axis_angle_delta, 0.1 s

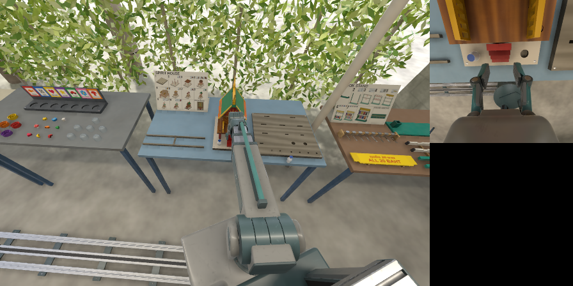R 618 -190 102, 24 -10 -97, -40 -92 0, 48. Base. Camera 25 144 909, 58 -21 -79, -34 -94 0

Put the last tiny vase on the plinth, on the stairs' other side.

position: -4.7 -6.5 0.0; rotation: -0.91 0.22 -0.34 0.2
base: 0.0 0.0 0.0
